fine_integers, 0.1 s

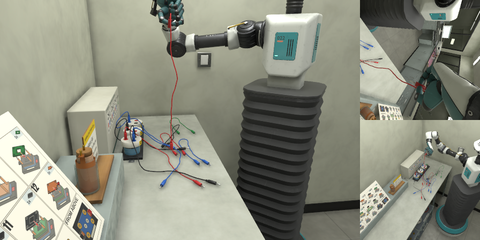R 415 -332 531, 72 32 -61, -51 84 -17, 0, tips 18 35 107, 19 54 109, 7 45 62, -10 43 56, -22 42 50. Base. Camera 1220 237 512, -79 -52 -33, -55 84 0
41462,-33233,53051,-6949,21203,1061,0,1755,3525,10665,1867,5432,10896,657,4538,6231,-1040,4285,5553,-2220,4197,5046,0,0,0

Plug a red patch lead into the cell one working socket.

41455,-33230,53061,-6947,21202,1061,0,2110,6084,8860,2465,3034,8898,659,4560,6216,-1018,4260,5508,-2176,4188,5022,6,0,6
